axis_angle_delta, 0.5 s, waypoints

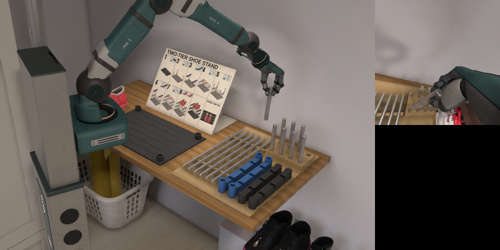R 696 -122 279, 2 0 -100, 98 -21 2, 6, tips 15 35 124, 24 58 126, 7 54 125. Base. Camera -290 -1240 929, 43 76 -48, 88 -48 2

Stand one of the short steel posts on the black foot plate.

position: -8.1 8.4 -4.5; rotation: -0.01 -0.02 1.00 6.6; gripper: 0.0; thumb: 0.2 1.3 -0.5; index: -0.2 -1.0 -0.4; middle: -0.1 -0.4 -0.3
base: 0.0 0.0 0.0
